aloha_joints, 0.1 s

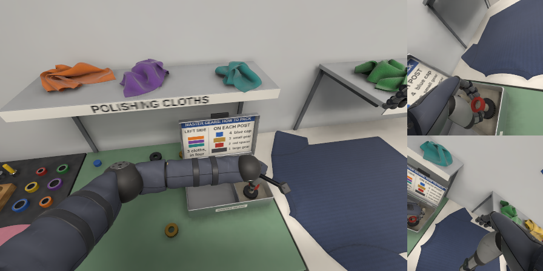R joints 29 90 7 113 89 -89 23, 428 -435 448, 0 0 -100, 100 0 0, 96, tips 15 -12 123, 21 106 124, 4 106 125, -13 107 122, -28 104 102. L joints 63 -3 -89 80 34 -63 54, 496 -190 97, 0 0 -100, -81 59 0, 30, tips 15 -23 124, 24 -67 125, 7 -69 125, -10 -42 56, -22 -42 51. Torso joints 761. Head 0 43. Camera 133 0 678, 73 0 -68, 0 -100 0
[1.104, -0.047, -1.551, 1.392, 0.595, -1.104, 0.949, 0.32, 0.015, -0.023, 0.124, 0.024, -0.067, 0.125, 0.007, -0.069, 0.125, -0.010, -0.042, 0.056, -0.022, -0.042, 0.051, 0.509, 1.568, 0.117, 1.980, 1.560, -1.554, 0.410, 1.00, 0.015, -0.012, 0.123, 0.021, 0.106, 0.124, 0.004, 0.106, 0.125, -0.013, 0.107, 0.122, -0.028, 0.104, 0.102, 0.761, 0.000, 0.750]

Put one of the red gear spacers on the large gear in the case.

[1.100, -0.048, -1.553, 1.383, 0.592, -1.096, 0.946, 0.16, 0.016, -0.038, 0.121, 0.023, -0.059, 0.123, 0.006, -0.062, 0.123, -0.011, -0.042, 0.056, -0.021, -0.042, 0.051, 0.509, 1.569, 0.116, 1.980, 1.561, -1.552, 0.410, 1.00, 0.015, -0.012, 0.123, 0.021, 0.106, 0.124, 0.004, 0.106, 0.125, -0.013, 0.107, 0.122, -0.028, 0.104, 0.102, 0.761, 0.000, 0.750]
